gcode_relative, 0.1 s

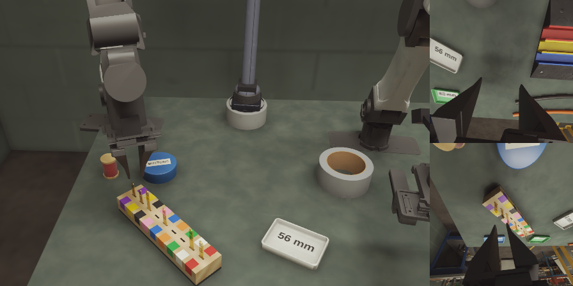R 351 -172 101, 34 15 -93, -42 91 -1, 20. L 399 294 116, -1 -3 -100, 5 100 -3, 75. Camera 906 45 583, -80 -11 -59, -14 99 0

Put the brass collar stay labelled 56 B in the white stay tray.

T1 G91 G1 X0.0 Y0.1 Z0.1 A0.0 B0.2 C3.6 S20.1
